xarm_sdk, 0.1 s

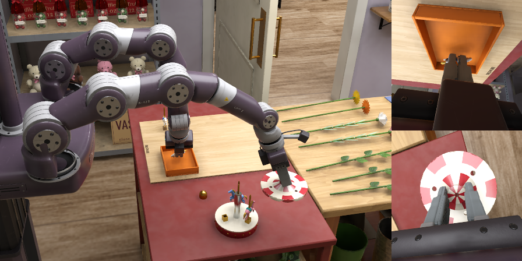R 689 -140 224, 35 -4 -93, -10 -100 1, 28. L 429 241 74, 5 44 -89, -100 10 -1, 5. Base. Camera 253 -1186 1093, 14 83 -54, 99 -16 1
right.set_servo_cartesian([688.7, -140.2, 223.8, 179.6, -20.8, -5.4])
right.set_gripper_position(256)
left.set_servo_cartesian([428.7, 241.4, 74.1, -179.4, 26.5, -95.2])
left.set_gripper_position(47)
base.move(0.0, 0.0, 0.0)

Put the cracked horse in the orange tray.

right.set_servo_cartesian([688.5, -140.4, 224.0, 179.7, -20.8, -5.4])
right.set_gripper_position(167)
left.set_servo_cartesian([427.5, 232.3, 58.9, -179.4, 26.0, -95.2])
left.set_gripper_position(185)
